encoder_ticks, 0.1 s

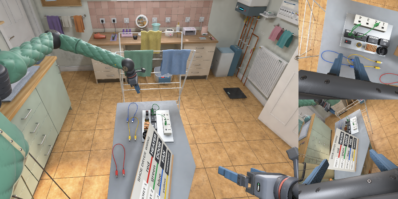R joints 65 37 -40 78 -71 98 -39, 890 -224 1358, -18 75 -64, 95 -5 -31, 110. L joints 75 82 -91 107 -103 59 19, 706 583 1098, 30 -5 -95, -16 -99 0, 30. Torso joints 913. Base. Camera 582 -429 1837, 15 76 -63, 98 -19 1
2783,2467,1590,2937,1244,3161,1606,110,2901,2975,1014,3265,875,2714,2268,30,913,0,0,2048

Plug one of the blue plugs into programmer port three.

2782,2468,1591,2940,1245,3160,1607,110,2901,2971,1014,3263,871,2741,2309,30,913,0,0,2048
